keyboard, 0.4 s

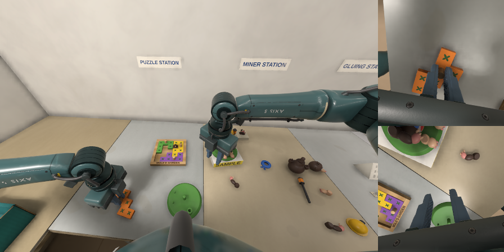R 90 370 289, 0 100 1, 70 0 -71, 30. L -242 468 189, 0 100 0, 15 0 99, 12. Base. Camera 491, 0 62 79, 100 0 0

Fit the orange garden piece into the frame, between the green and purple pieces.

L> d3 r38 w5 e2 x12
